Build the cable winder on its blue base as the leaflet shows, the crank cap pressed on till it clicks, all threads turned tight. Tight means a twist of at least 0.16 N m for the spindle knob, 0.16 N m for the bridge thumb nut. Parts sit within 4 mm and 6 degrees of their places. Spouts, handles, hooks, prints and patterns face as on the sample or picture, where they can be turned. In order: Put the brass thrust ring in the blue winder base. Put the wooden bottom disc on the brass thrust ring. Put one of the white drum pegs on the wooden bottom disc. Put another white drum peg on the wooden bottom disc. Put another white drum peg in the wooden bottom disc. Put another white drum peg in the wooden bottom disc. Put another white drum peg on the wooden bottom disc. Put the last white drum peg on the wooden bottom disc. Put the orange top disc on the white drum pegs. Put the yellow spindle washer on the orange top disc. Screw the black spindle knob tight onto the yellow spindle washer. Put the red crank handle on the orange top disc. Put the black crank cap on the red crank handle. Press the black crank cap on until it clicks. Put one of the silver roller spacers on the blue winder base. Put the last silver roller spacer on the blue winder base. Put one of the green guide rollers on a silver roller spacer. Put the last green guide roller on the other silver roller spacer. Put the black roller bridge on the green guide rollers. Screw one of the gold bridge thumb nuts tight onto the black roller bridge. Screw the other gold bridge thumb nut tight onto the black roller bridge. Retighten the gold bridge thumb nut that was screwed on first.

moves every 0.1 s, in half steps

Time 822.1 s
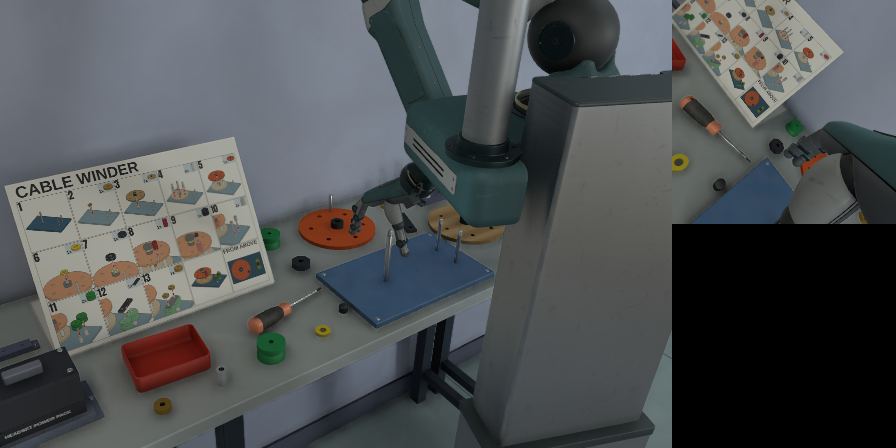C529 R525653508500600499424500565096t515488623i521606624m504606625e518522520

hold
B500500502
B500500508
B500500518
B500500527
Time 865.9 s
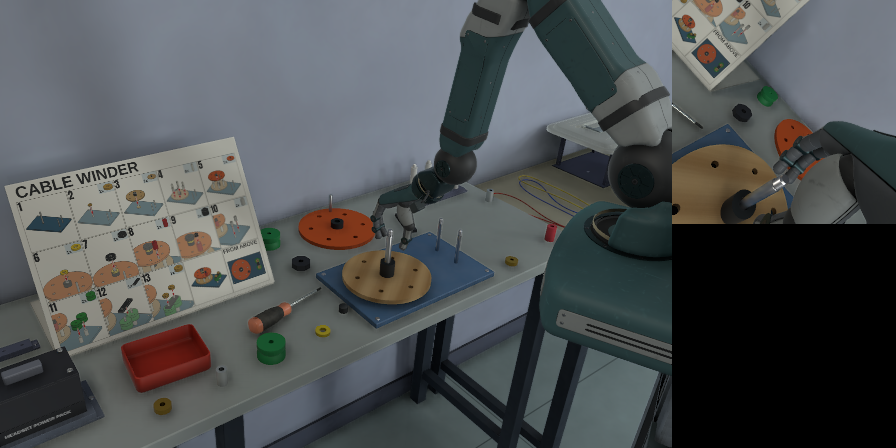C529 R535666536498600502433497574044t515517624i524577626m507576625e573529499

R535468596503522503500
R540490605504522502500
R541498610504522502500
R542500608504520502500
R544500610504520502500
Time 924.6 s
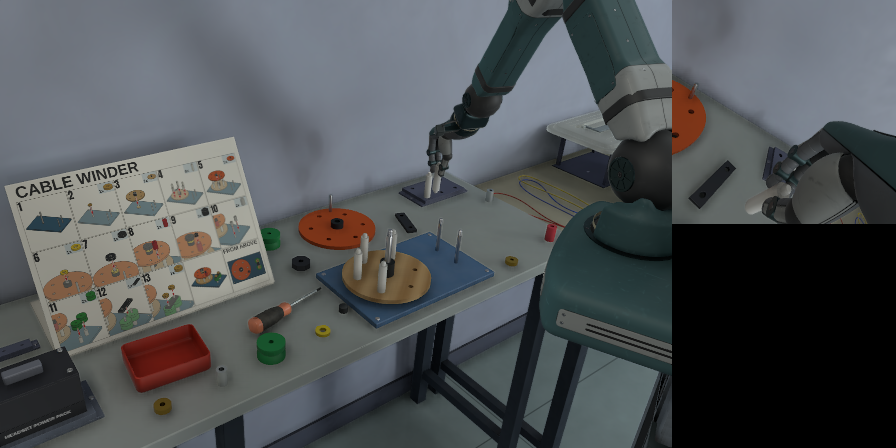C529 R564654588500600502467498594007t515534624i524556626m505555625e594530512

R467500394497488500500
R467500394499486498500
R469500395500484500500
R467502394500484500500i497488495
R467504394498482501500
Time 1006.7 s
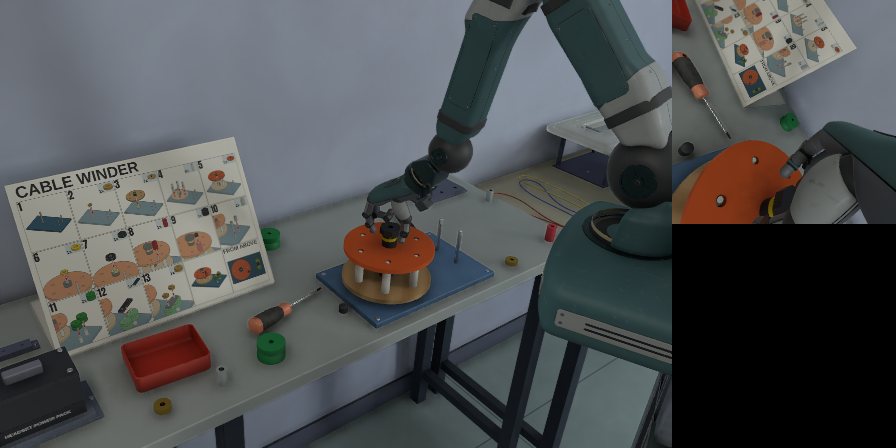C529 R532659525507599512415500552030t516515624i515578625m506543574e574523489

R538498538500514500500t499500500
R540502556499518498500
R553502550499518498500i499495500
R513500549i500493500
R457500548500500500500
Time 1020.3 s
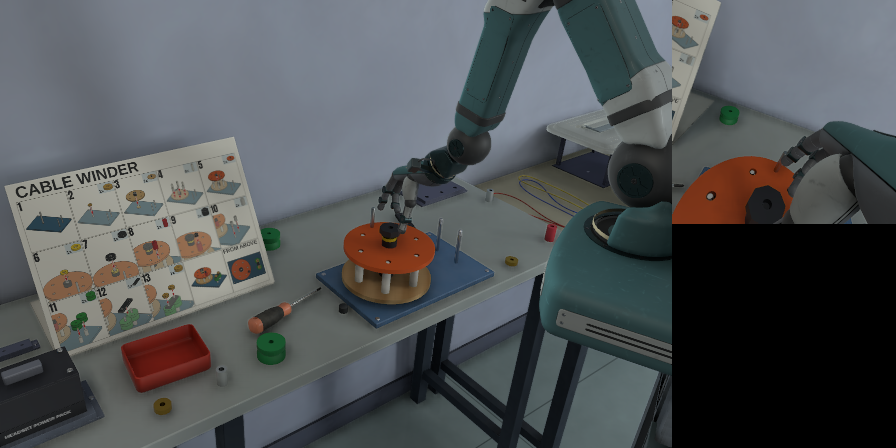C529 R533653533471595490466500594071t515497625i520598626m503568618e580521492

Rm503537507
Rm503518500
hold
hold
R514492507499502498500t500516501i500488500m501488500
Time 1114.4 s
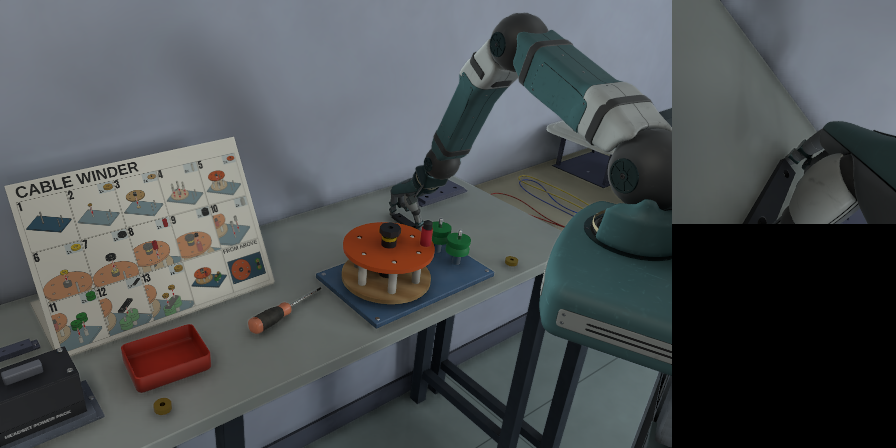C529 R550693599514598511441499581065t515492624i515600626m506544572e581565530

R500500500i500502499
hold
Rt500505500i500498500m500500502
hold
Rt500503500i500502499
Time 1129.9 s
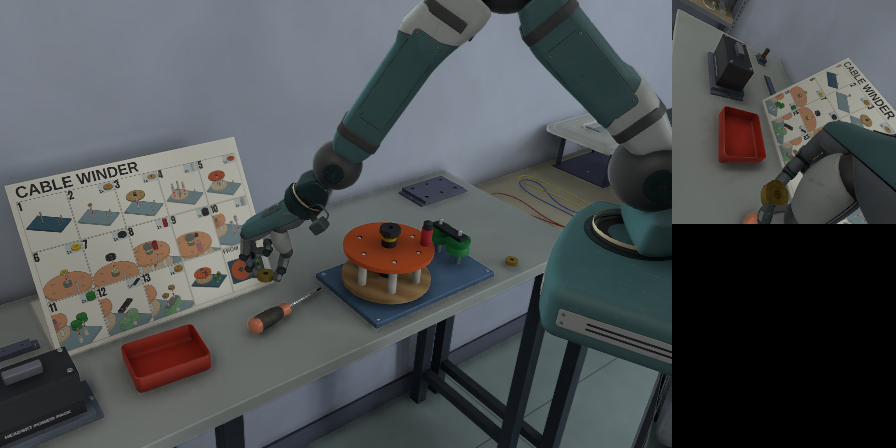C529 R477652479499600500402499521013t516526624i515564625m507545564e556528466

R580494582500520500500
R579498583500520497500
R579500583500522497500t499511497m500500499
R577500581500522500500
R580500582500524500500
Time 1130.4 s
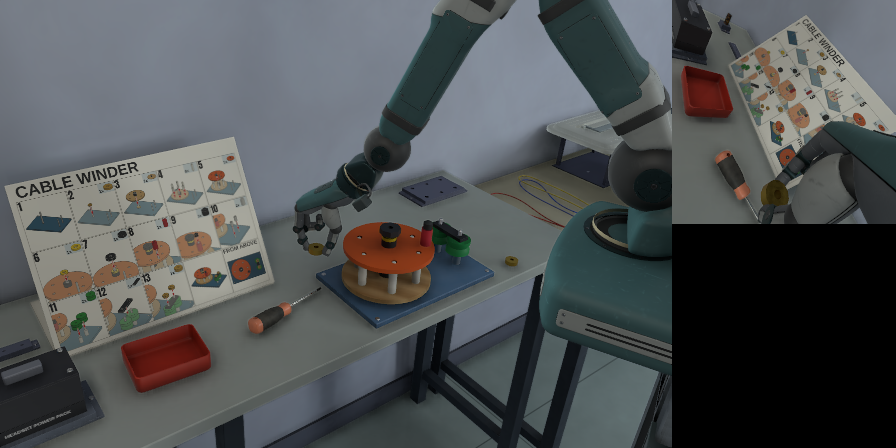C529 R498651499499600500408499540013t515526624i515564625m507545563e566522475

R581500583502524499500
R581500583502524499500
R580500582500526500500
R580500582499528498500
R581500583500528497500
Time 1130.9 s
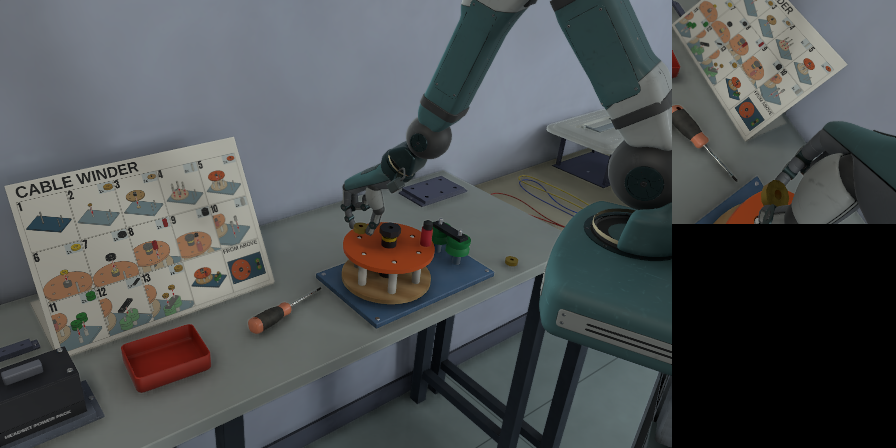C529 R519651520499600500420500560013t515526624i515564625m507545563e575519483

R583500585502528499500
R583500585502528499500
R583502582502528499500
R583504582502528499500
R583510582502528499500
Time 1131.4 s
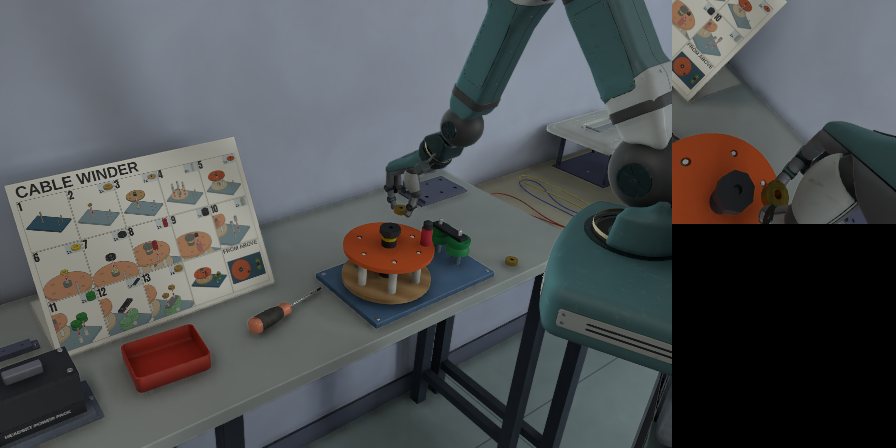C529 R539652540499600500438500578013t515526624i515564625m507545563e584519492

R583516582502526499500
R582526580502526499500
R576532577500524500500
R566538565500520500500
R554542551502516499500
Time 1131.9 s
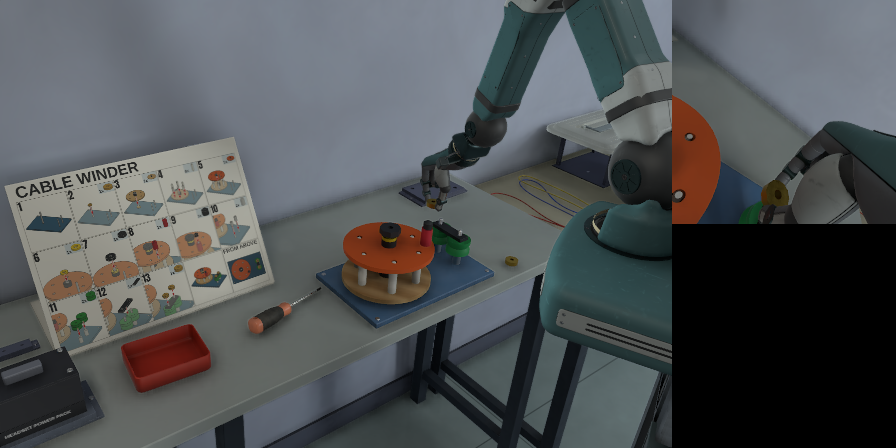C529 R559659559500600500457500590013t515526624i515564625m507545563e589525504

R537540534502510499500
R521534522500506500500
R511522509
R505512503
Rt501510498
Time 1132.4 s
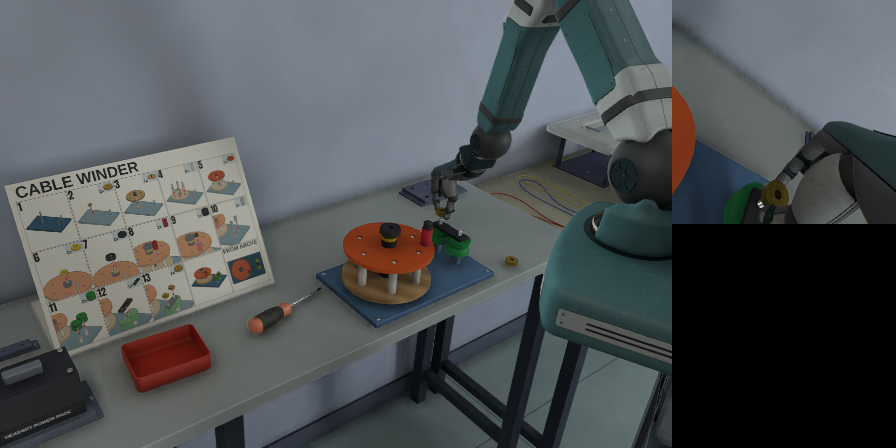C529 R564666564500600500462500593013t515526624i515564625m507545563e590531511

hold
hold
R500502500
R500508500
R500510500
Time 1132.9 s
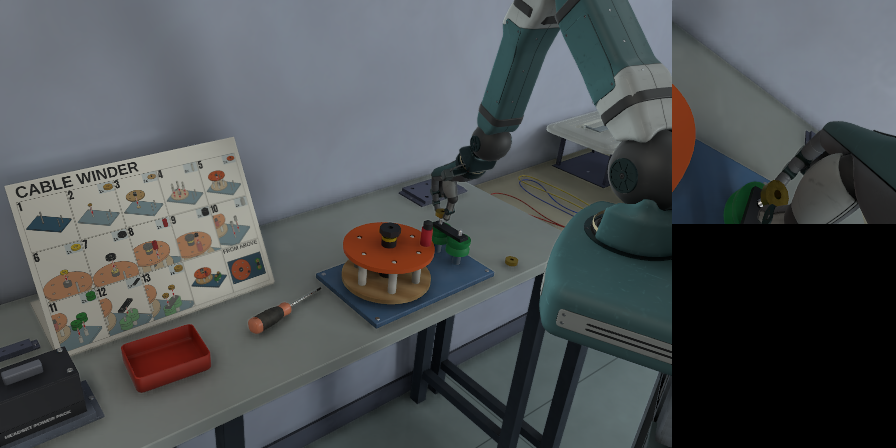C529 R564667564500600500462500593013t515526624i515564625m507545563e590531512

R500510500
R500508500
R500506500
R500506500
R500508500
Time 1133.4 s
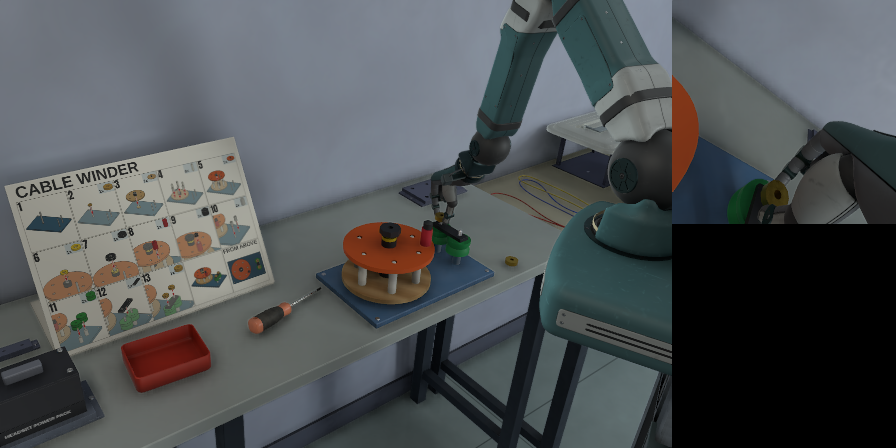C529 R564669564500600500462500593013t515526624i515564625m507545563e589533513

R500506500
hold
hold
R500500497503492495500t501505499i501495499
R500498494507482489500t500499500i500499500
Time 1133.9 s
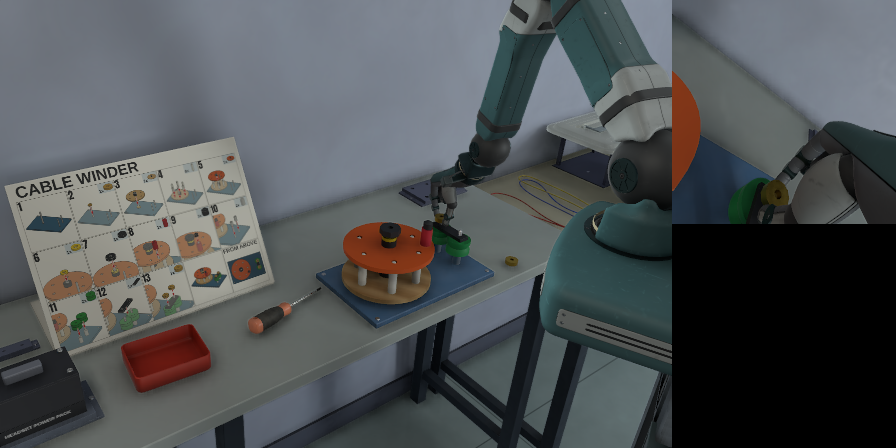C529 R564670564501600501460500592013t516526624i515565625m507545563e589534514

R499498496507478486500t500498500i500502500
R499498496507478486500t499495500i500503500
R497498497507480486500t499495500i500503499
R496500493507480489500t499497500
R489500472505484493500t500499500i500503500m500500501
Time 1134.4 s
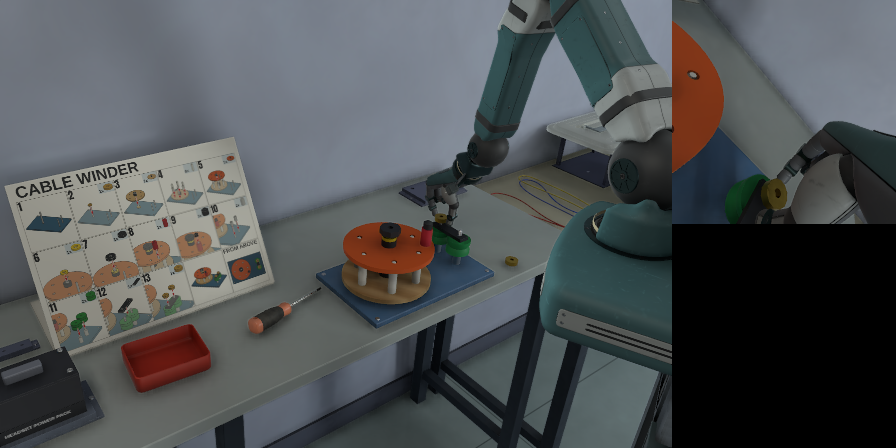C529 R564670563512599509443500582020t515522624i515569625m507545563e588533513

R488500455502490499500m500499504
R503500482500498500500
R521500522500508500500
R542502530500512500500i500498500
R552502521500514500500
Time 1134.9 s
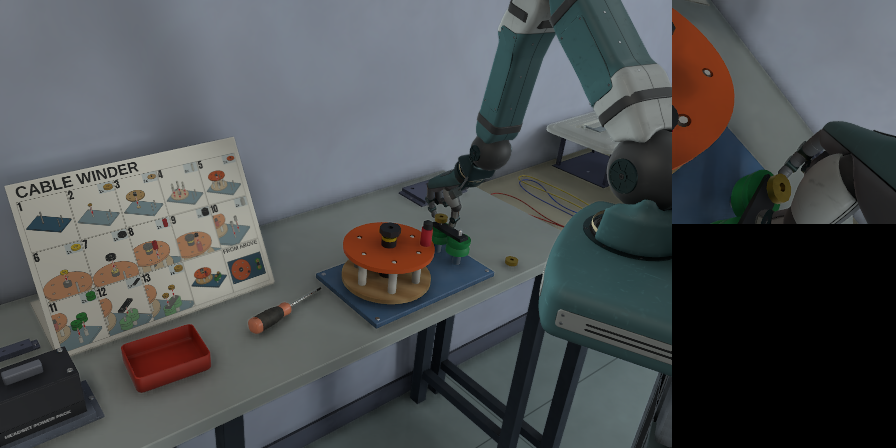C529 R566670562513599510443500582023t515521624i515576626m507544567e589533513

R520500533i500494499
R476498549500500500500
R460500524499494498500i500499500m500500504
R463500484500490500500i500501500m499500505
R458498473501488502500m499500505
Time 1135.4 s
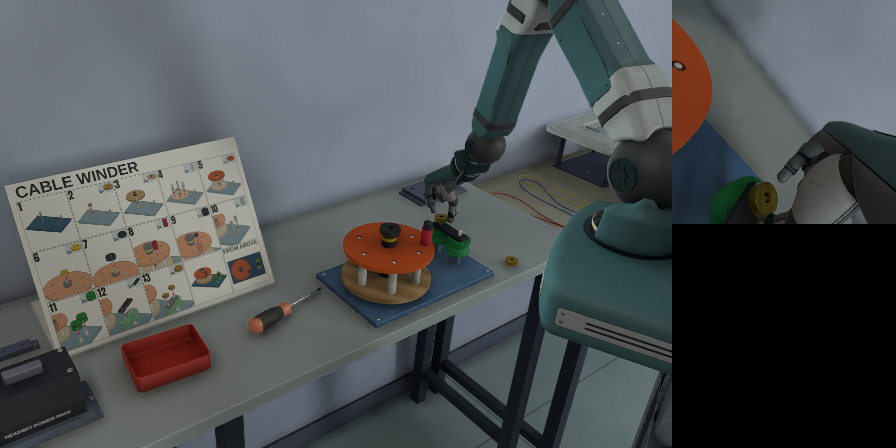C529 R564670567513599509442500582023t511519624i515571625m507543570e588534514

R451498479500488500500t504503500
R483500467500494500500t505505500
R525500452t503506500
R543500476500506500500t500502500m500500501
R537500516500510500500t499500500
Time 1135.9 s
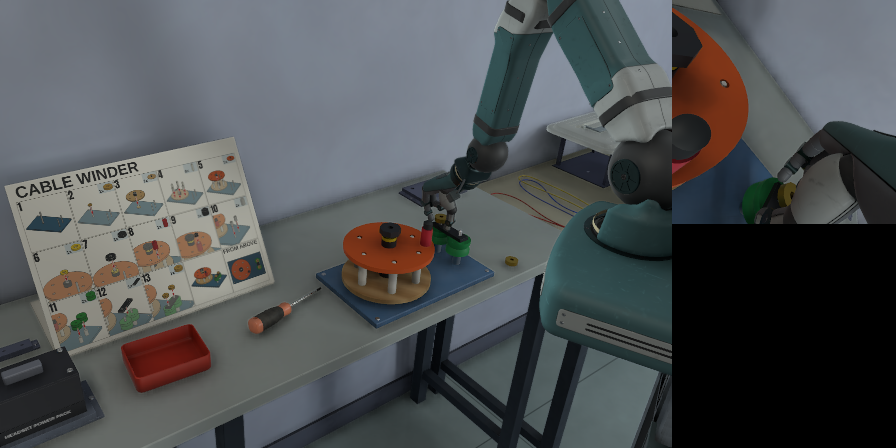C529 R563670559513599510439500579020t516523624i515572625m506543572e586532512

R542502527500514500500m500500502
R552502521500514500500m500500501
R521500534i500494500
R478500551500500500500i500494500
R460502524499494498500i500498500
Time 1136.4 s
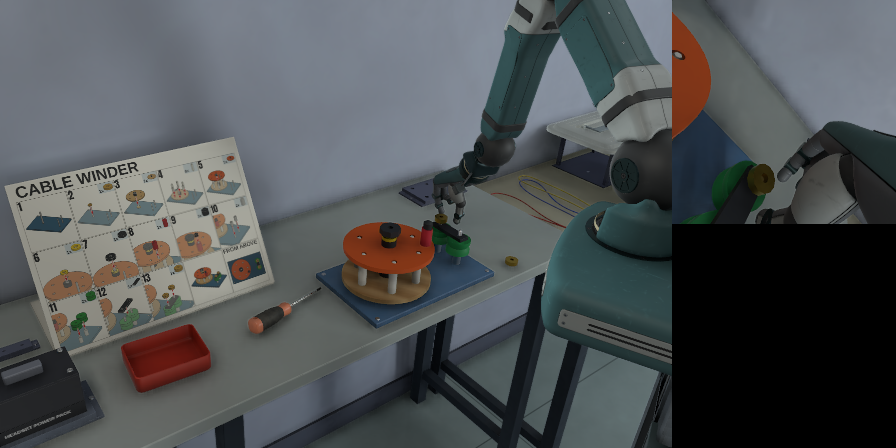C529 R569670566513599509445499584020t515522624i515572626m506543574e590534515

R462500483499490498500i500501500
R458496473500488500500i500501500
R451498479501488502500t505503500
R481500466
R524500451500500500500t504506500
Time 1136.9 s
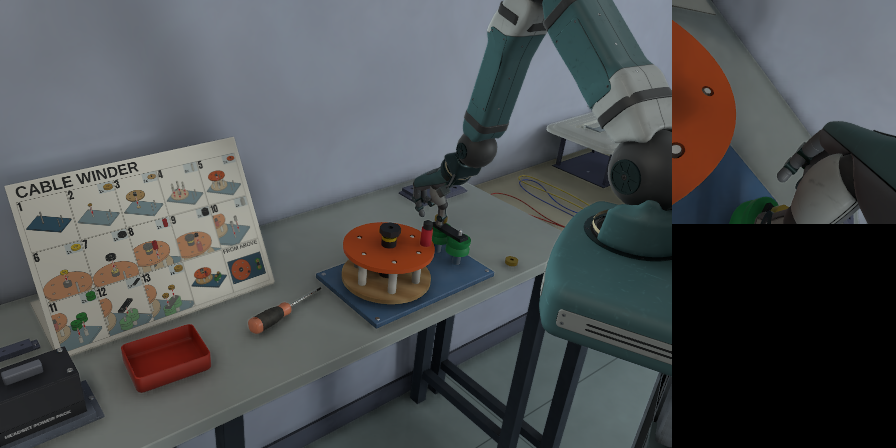C529 R558670564513599510438500578023t515519625i515572626m506543574e585534512

R543500476500506500500t500502500
R538500517500510500500t499500500
R542502527500514500500
R552502521500514500500
R521500534i499494499
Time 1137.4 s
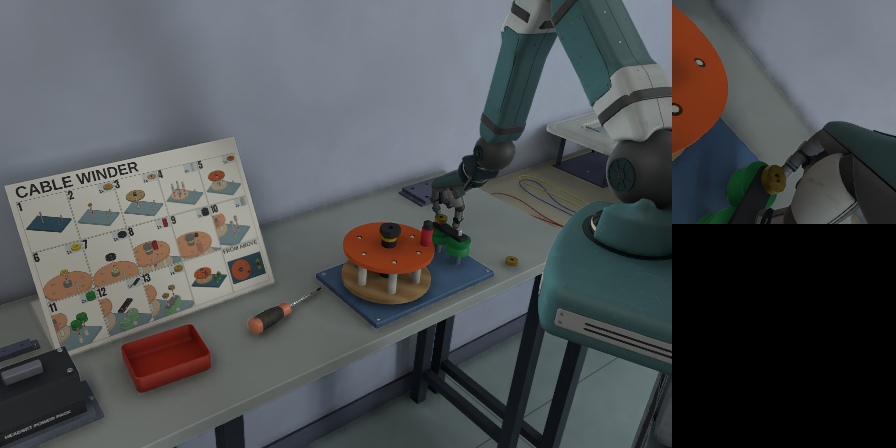C529 R569670563513599509445500583022t515522625i515576626m506543574e590533514

R478500551500498500500
R460502524499494498500i500499500
R462500483500490500500
R457498471501488502500
R452498478500488500500t505503500
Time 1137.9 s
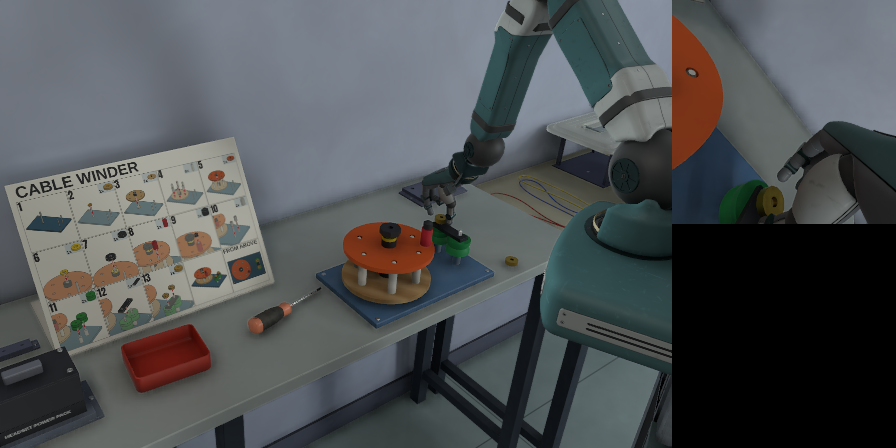C529 R561670565513599510440500580025t511517625i515572626m506543574e586534514

R483500467500494500500
R524500451500500500500t503506499
R542498475500506500500t500501500
R538498517500510500500
R543502529500514500500t499499500
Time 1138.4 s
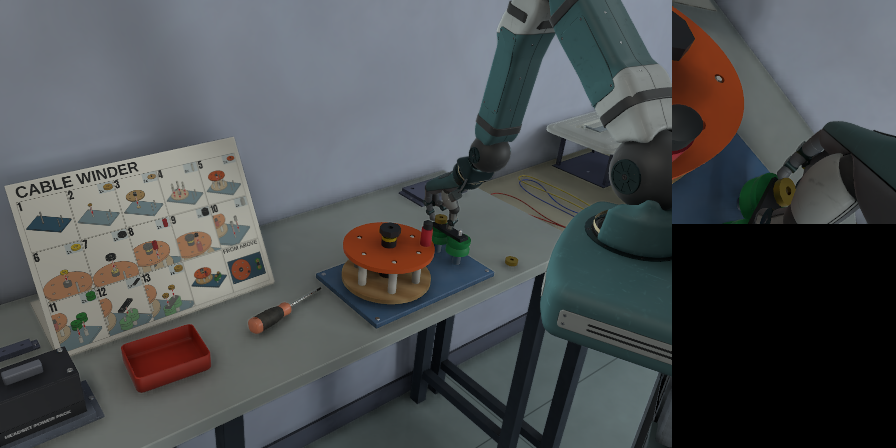C529 R564670560513599510441500581022t516522625i516575626m506543574e587533512

R555502516500514500500
R544500502500510500500i499494499
Ri500493499
Ri500498500
hold
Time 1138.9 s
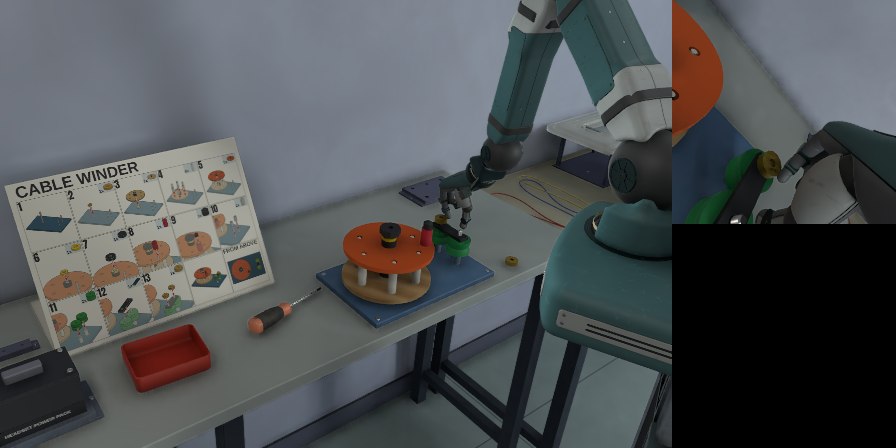C529 R571670562513599509446500584020t515522624i515571625m506543574e591533514

Ri500501500
hold
R489500518500498500500
R466502547500496500500
R456502540500494500500
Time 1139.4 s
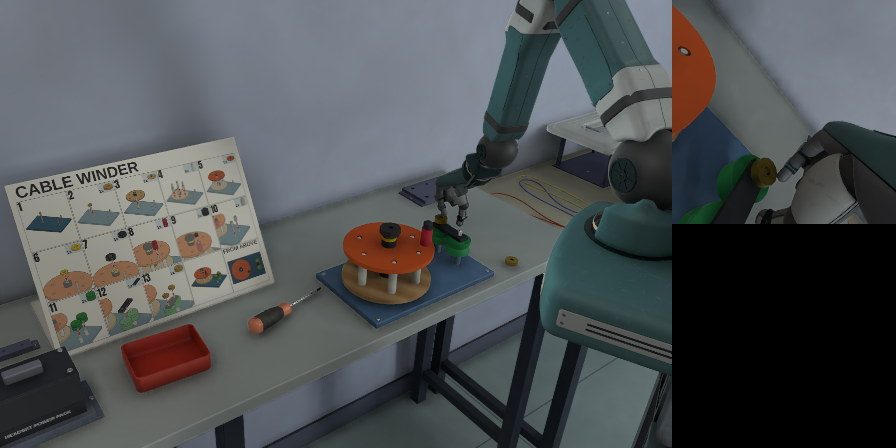C529 R569670567513599509445500584021t515522624i515572625m506543574e590534515

R460500500500492500500
R459498474500490500500
R448498476500488500500
R464498473500490500500t504504500
R505500454t504507500
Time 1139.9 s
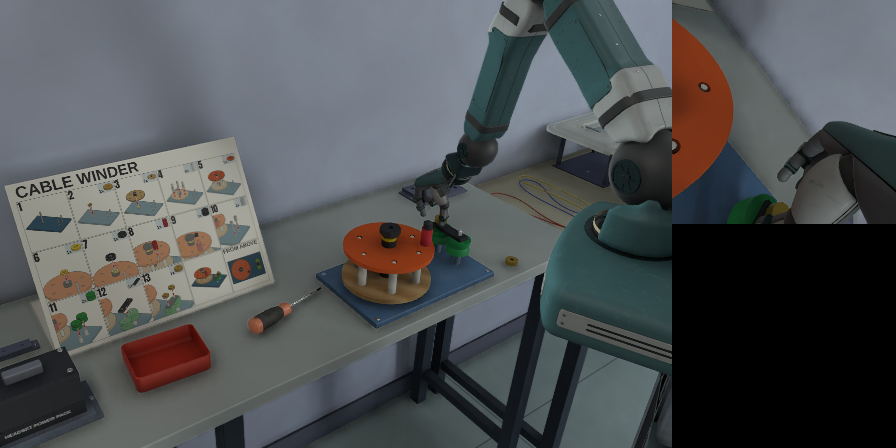C529 R558670564513599510438500578024t514519625i515572625m506543574e585534513

R536500459501504502500t502504500
R540500500501510502500t500501500
R541502526500512500500t499499500
R551502522499514498500
R539500524i499495500
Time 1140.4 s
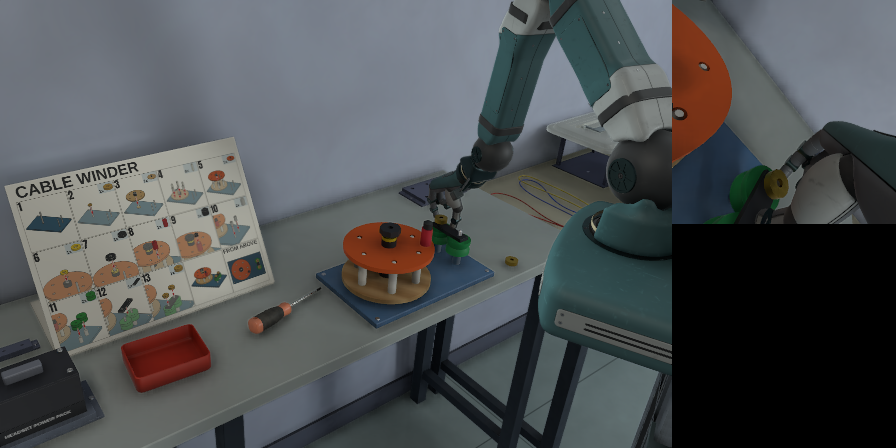C529 R568670562513599510444499583023t515522625i515577626m506543574e589533514

R498500547
R465500543500496500500
R462502501500492500500i500499500
R461500473500490500500
R451498476500488500500
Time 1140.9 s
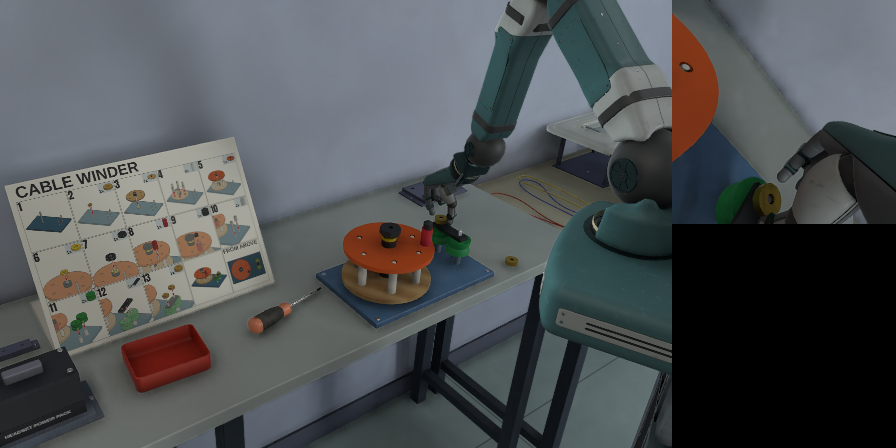C529 R563671566513599509441500581024t511519625i515572626m506543574e587535514

R462498474500490500500t505504500
R505500454
R536500459501504502500t502504499
R541498499501510502500t500501500
R539502527500512500500
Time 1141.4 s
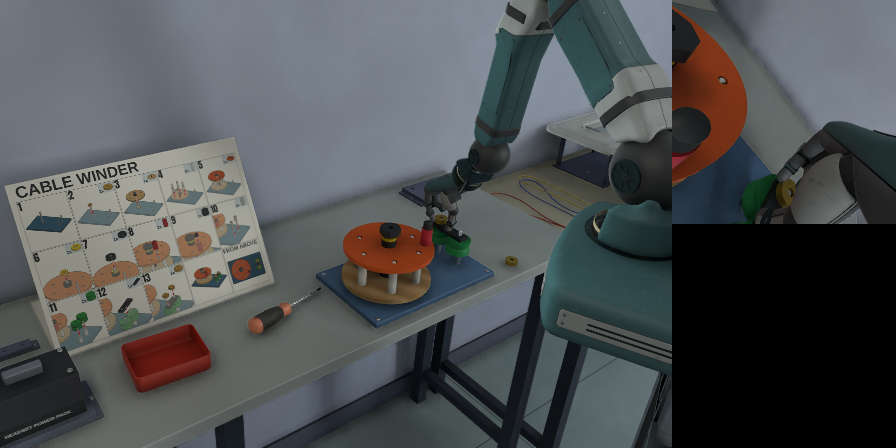C529 R563670559512599510440499580020t516523624i516573626m506543574e587533512

R550504525499514498500t499499500i499499499
R541502526i499496499
R499500545i500494499
R466500540500496500500i500497500
R460500500500492500500i500499500
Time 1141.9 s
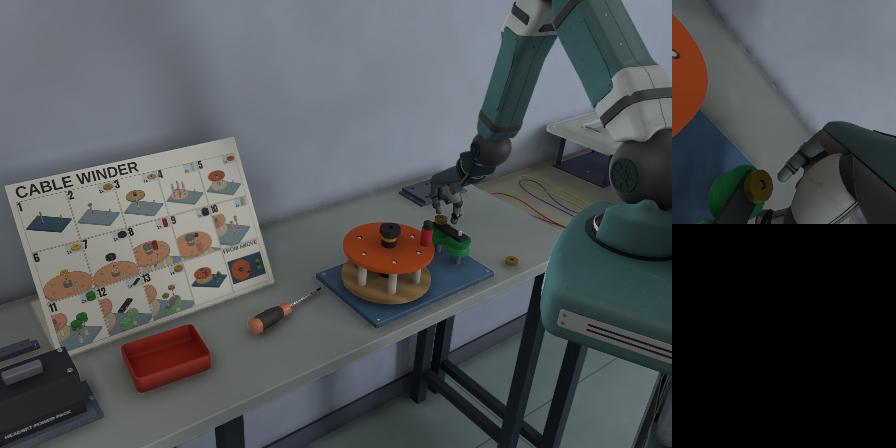C529 R567671568513599509445500584021t515522624i515572625m506543574e589535515

R462498474500488500500
R451498476500488500500
R462500474500490500500t504504500
R504500455t504506500
R537500460501504502500
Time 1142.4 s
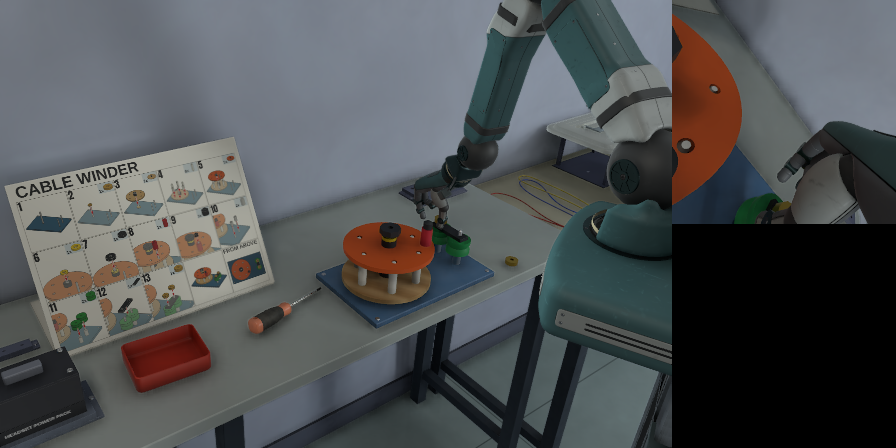C529 R559671561513599510438500578021t515521625i515572625m506543574e585534512

R541498499501510502500t500501500
R539502524500512500500
R549502524499514498500t499499500
R541502526
R499500545i500494499
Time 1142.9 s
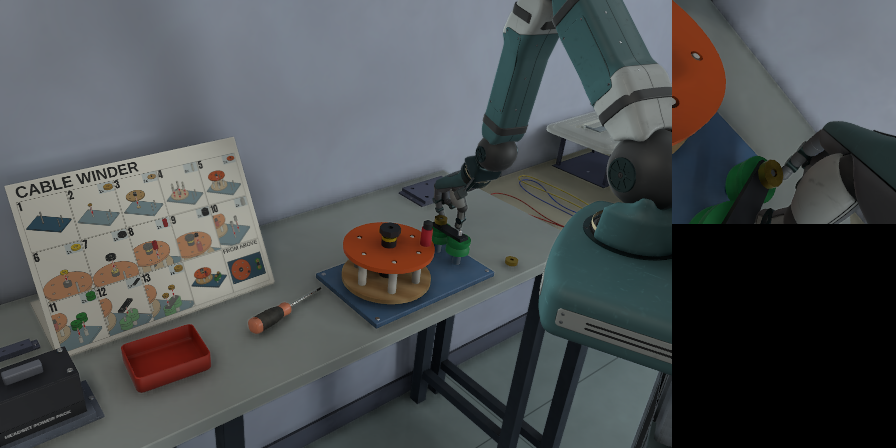C529 R570671564513599509445500584021t515522625i515574626m506543574e590534514

R464500541500496500500
R460500503500492500500i500499500
R462500474500490500500
R451498476500488500500
R462500474500490500500t505504500
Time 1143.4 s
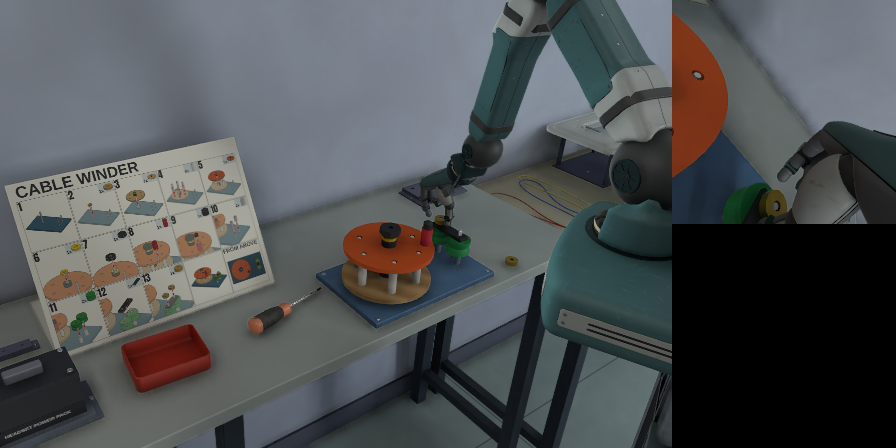C529 R562671565513599509440500580025t511517625i515572625m506543574e585535514

R505500454t504507499
R536500459500504500500t502504499
R541498499501510502500t500501500
R541502526500512500500t499499500
R550502525500514500500i498499500
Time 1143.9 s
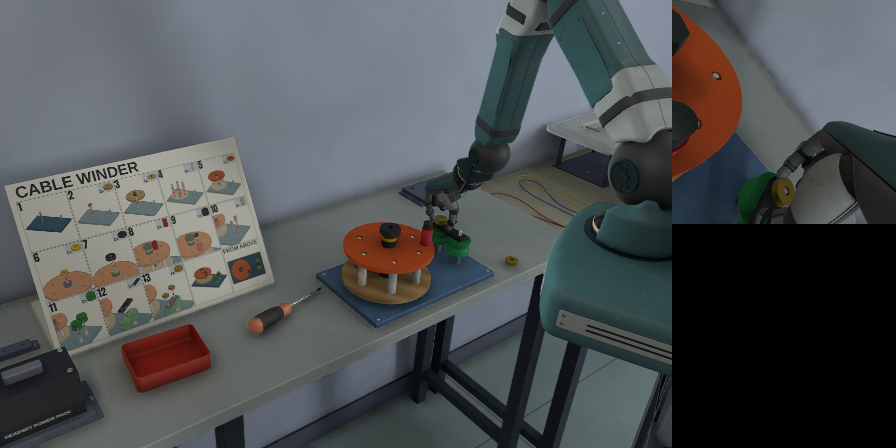C529 R565671561513599510442499581022t516522624i516575626m506543574e588533513

R554502511500512500500
R534500500i499494499
R510500499499502498500
Ri500499500
hold
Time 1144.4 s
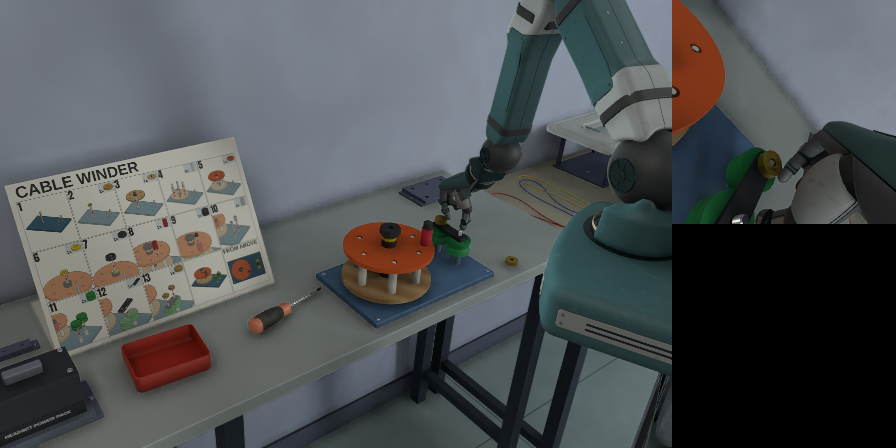C529 R572671562514599509446500584020t515522624i515571625m506543574e591533514

hold
hold
hold
R497500500
hold
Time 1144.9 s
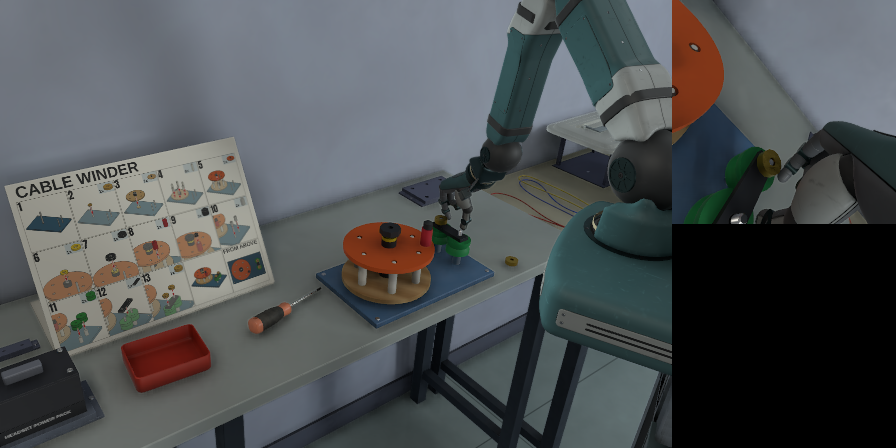C529 R572671562514599509446500584021t515522624i515572626m506543574e591533514

hold
hold
hold
R479500531500498500500
R457500555500496500500
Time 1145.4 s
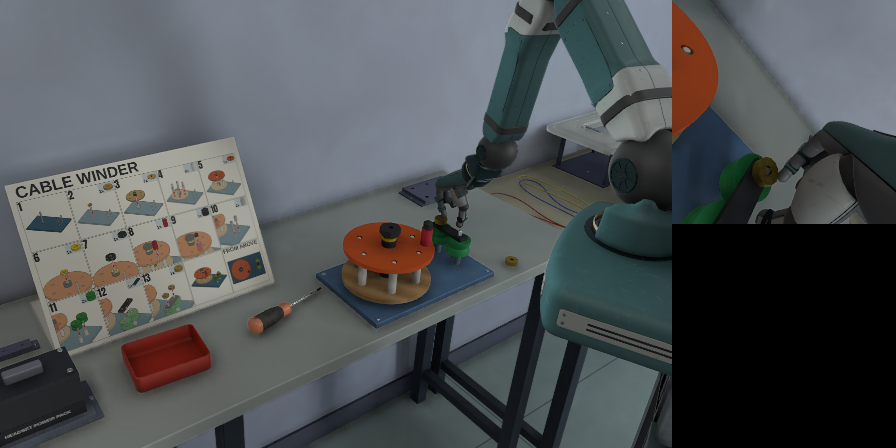C529 R569671566514599509445500584021t515522624i515572626m506543574e590534515

R455500525500492500500
R462500480500490500500
R456498470501488502500
R449498478501488502500t506502501
R481500466t506506500
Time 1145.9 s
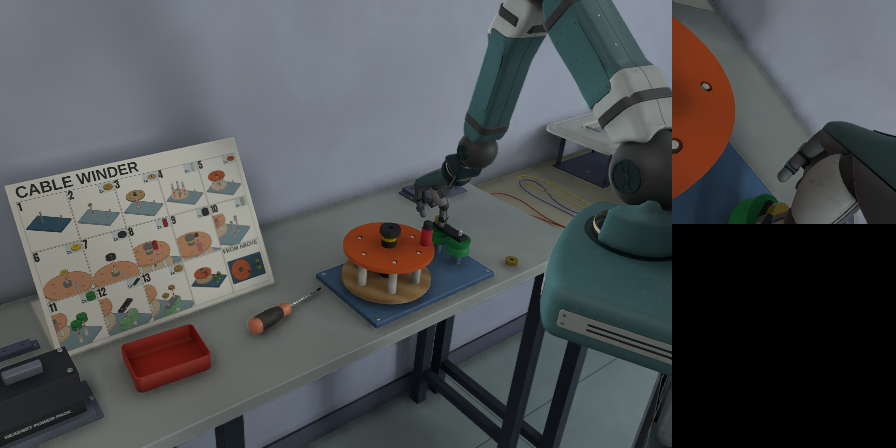C529 R557671564513599510438500578023t515519625i515572626m506543574e585535513

R525500450500500500500t503506500
R543498476500508500500t500502500
R538498517500510500500t499500500
R542502527500512500500
R553502526500514500500i498500500
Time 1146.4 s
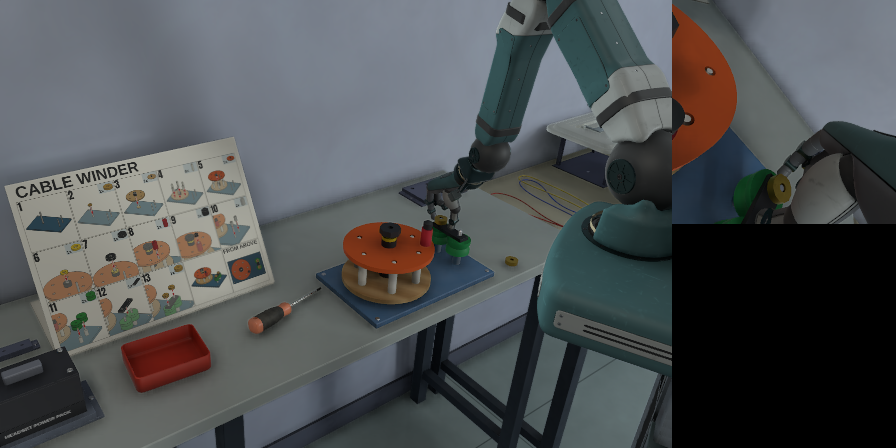C529 R566671562513599510443499582023t515522625i516578626m506543574e588533513

R529502541i498496499
R484500553500500500500i499494499
R459500522500494500500i500498500
R462500483500490500500
R460500471500488500500
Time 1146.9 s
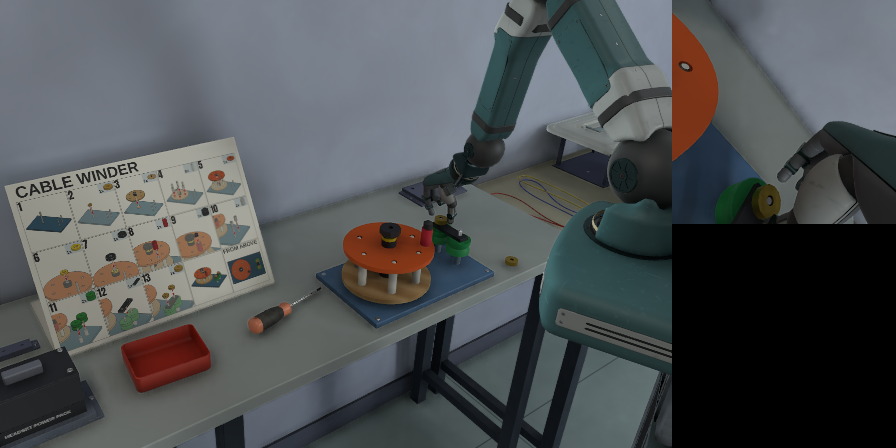C529 R563671566513599510441500581023t509519624i515572626m506543574e587535515

R455498481500488500500t509502500
R487500490500498500500t508505500
R533500493500508500500t505506499
R543500495t502505499
R519498497500504500500t499502500
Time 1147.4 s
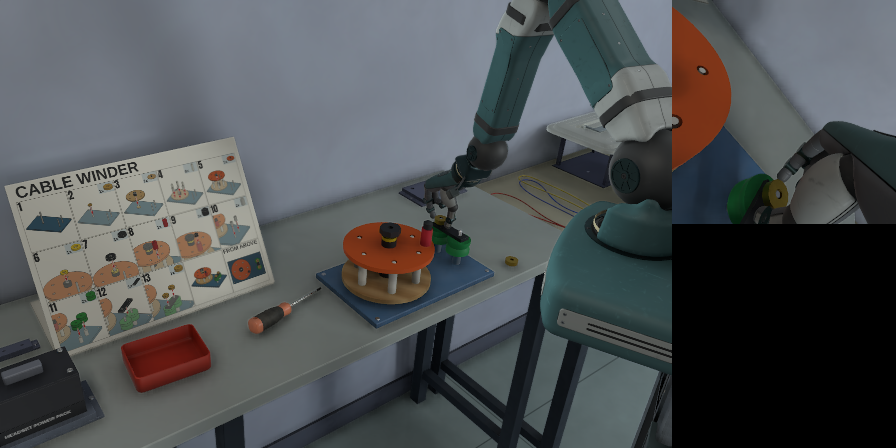C529 R564671564513599510441500581019t518523624i515572626m506543574e587534514

Rt498499500
hold
Rt498498500
Rt499499500
R502500499
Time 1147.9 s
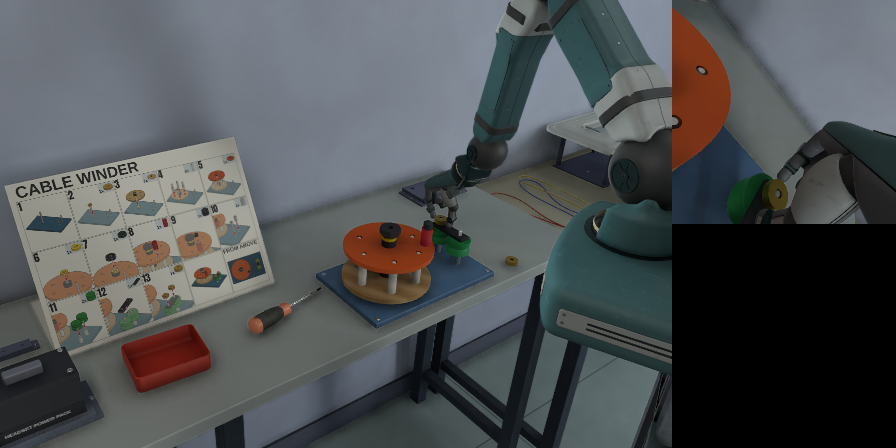C529 R564671564513599509442500581020t516522624i515572626m506543574e587534514

hold
R503500500
R501500502
hold
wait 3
R500498500
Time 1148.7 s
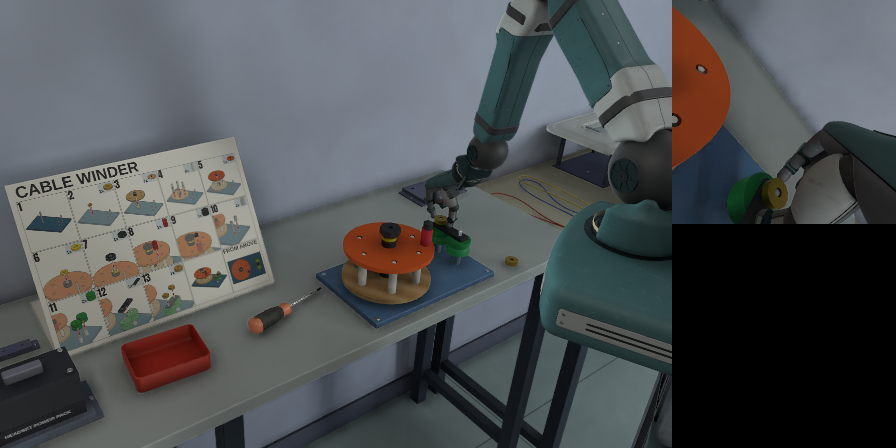C529 R564671564513599509442500581020t516522624i515572626m506543574e587534514

hold
hold
R499500496
R492500472500496500500
R489500457500492500500
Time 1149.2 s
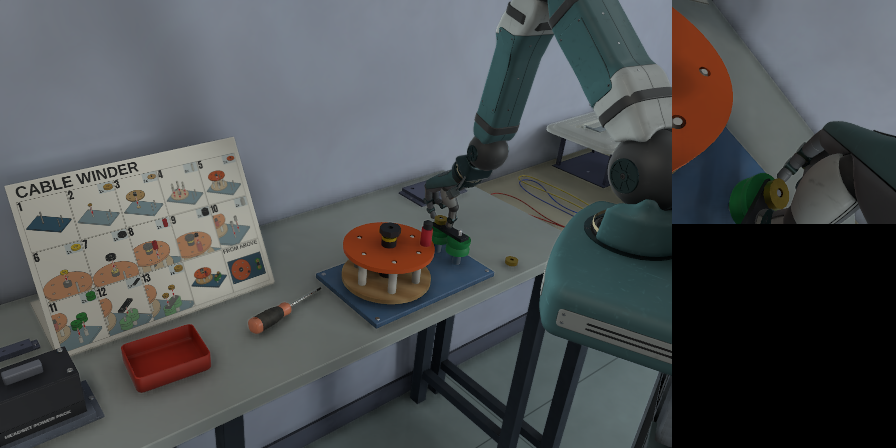C529 R563671562513599510441500581021t516522624i515572626m506543574e587533513

R501500483500498500500
R523502520500508500500
R543502529500512500500
R555500524500514500500i498499499
R526500536i498493498
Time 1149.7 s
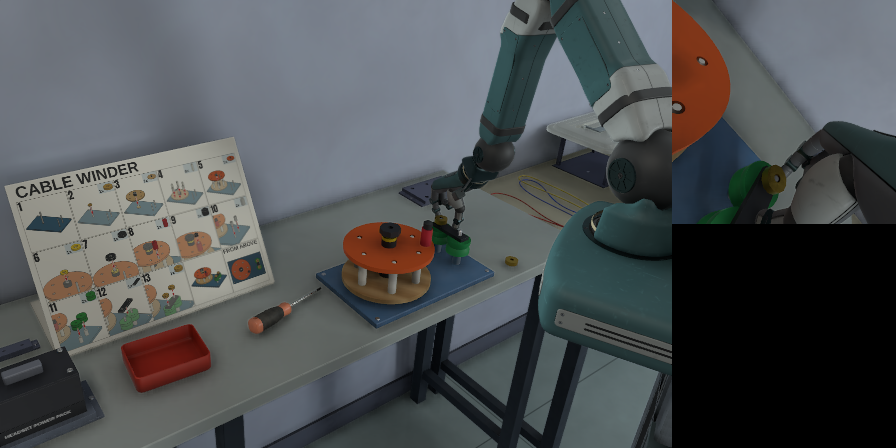C529 R569671563513599509445500583023t515522624i515576626m506543574e590533514

R479500549500500500500i499494499
R460500524500494500500i500499500
R463500484500490500500
R458498473500488500500
R451498479500488500500
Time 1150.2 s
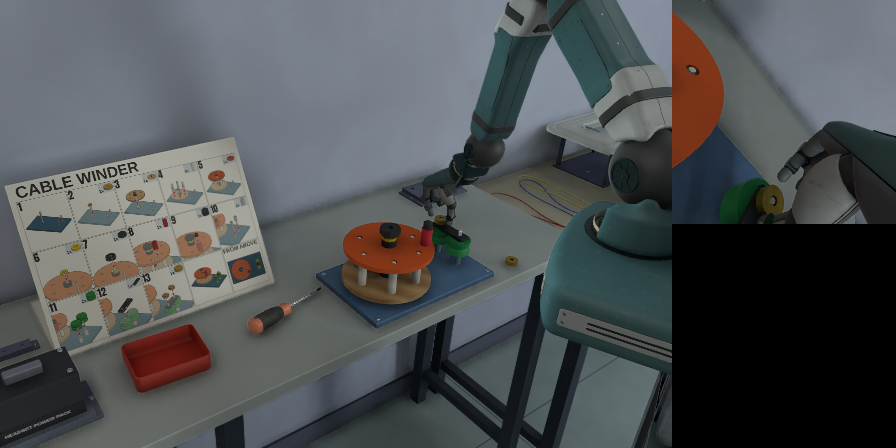C529 R562671565513599509440500580025t512518624i515572625m506543574e586535514

R481500466t505505500
R524502451500500500500t503505500
R543500476501506502500t501502500
R538500517501510502500t499500500
R542502527500512500500
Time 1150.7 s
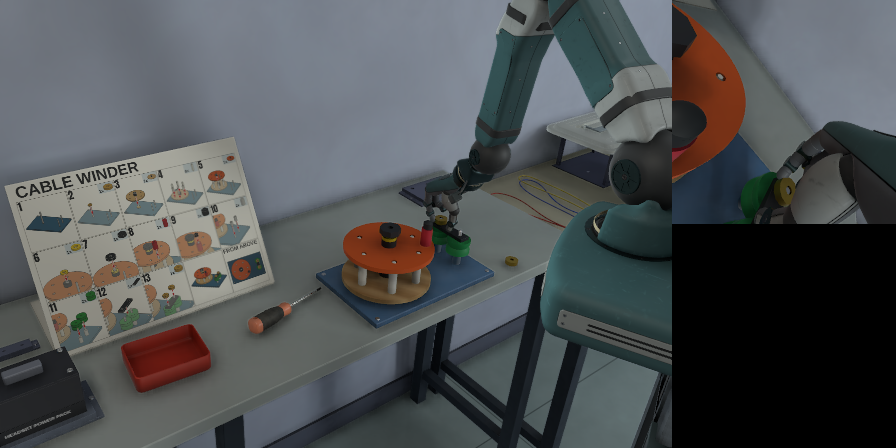C529 R564671560513599510441499581021t516522624i518573625m506543574e587533513

R555502524499514498500
R527500538i498494500
R480498551500500500500i499494500
R459500522500494500500i500499500
R462502483500490500500
